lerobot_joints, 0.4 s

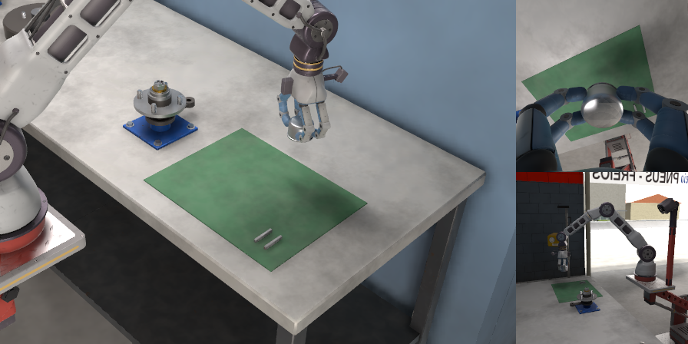R joints 22 38 88 0 54 90, 834 -229 154, 0 0 -100, -37 -93 0, 37, tips 18 -27 130, 18 26 131, -18 27 130, -18 -27 130. Torso joints 459. Base. Camera -210 -1051 1049, 59 53 -61, 70 -72 5
{"j1.pos": 21.6, "j2.pos": 38.1, "j3.pos": 88.2, "j4.pos": -0.2, "j5.pos": 53.8, "j6.pos": 90.1, "grip.pos": 29, "thumb_x.pos": 18.3, "thumb_y.pos": -26.7, "thumb_z.pos": 130.5, "index_x.pos": 18.4, "index_y.pos": 26.3, "index_z.pos": 130.5, "middle_x.pos": -18.4, "middle_y.pos": 27.5, "middle_z.pos": 130.1, "ring_x.pos": -18.4, "ring_y.pos": -27.0, "ring_z.pos": 130.2, "t1.pos": 459.5, "forward.pos": 0.0, "left.pos": 0.0, "turn_left.pos": 0.0}

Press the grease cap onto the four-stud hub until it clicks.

{"j1.pos": 12.8, "j2.pos": 32.4, "j3.pos": 97.6, "j4.pos": 0.0, "j5.pos": 50.6, "j6.pos": 89.7, "grip.pos": 18, "thumb_x.pos": 18.3, "thumb_y.pos": -13.3, "thumb_z.pos": 124.1, "index_x.pos": 18.4, "index_y.pos": 4.3, "index_z.pos": 119.5, "middle_x.pos": -18.4, "middle_y.pos": 5.4, "middle_z.pos": 120.1, "ring_x.pos": -18.4, "ring_y.pos": -4.0, "ring_z.pos": 118.3, "t1.pos": 459.5, "forward.pos": 0.0, "left.pos": 0.0, "turn_left.pos": 0.0}
